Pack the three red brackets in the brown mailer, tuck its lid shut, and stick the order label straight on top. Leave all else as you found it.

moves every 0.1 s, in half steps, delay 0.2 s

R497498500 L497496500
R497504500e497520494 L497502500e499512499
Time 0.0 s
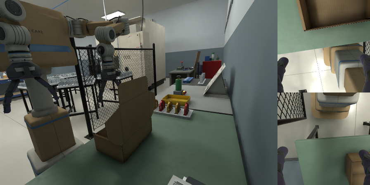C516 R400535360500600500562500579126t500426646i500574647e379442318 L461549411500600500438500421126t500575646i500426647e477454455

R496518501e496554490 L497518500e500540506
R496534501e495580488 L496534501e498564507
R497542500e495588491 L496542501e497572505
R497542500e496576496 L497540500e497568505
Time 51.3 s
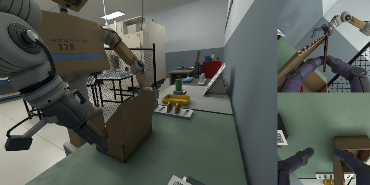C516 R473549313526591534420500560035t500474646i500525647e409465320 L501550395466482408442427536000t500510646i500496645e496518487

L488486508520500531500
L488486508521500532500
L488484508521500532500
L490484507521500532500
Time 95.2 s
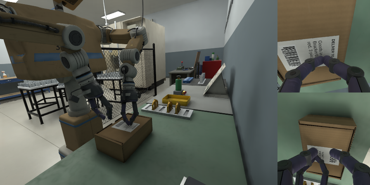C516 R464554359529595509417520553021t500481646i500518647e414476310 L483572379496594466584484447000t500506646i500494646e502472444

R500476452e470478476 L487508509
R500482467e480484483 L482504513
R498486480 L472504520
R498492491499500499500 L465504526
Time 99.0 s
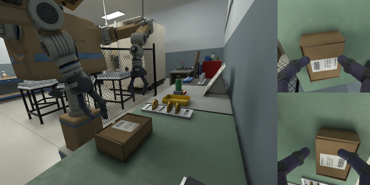C516 R463546345529595508417521552050t500467646i500533647e406469303 L496548416496594466584484447050t500533646i500467647e516452482

hold
hold
hold
hold
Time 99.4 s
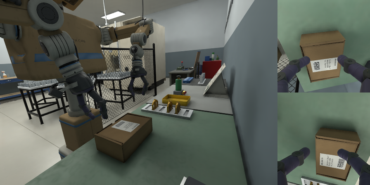C516 R463546345529595508417521552050t500467646i500533647e406469303 L496548416496594466584484447050t500533646i500467647e516452482

hold
hold
hold
hold
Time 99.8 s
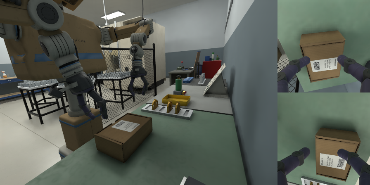C516 R463546345529595508417521552050t500467646i500533647e406469303 L496548416496594466584484447050t500533646i500467647e516452482

done
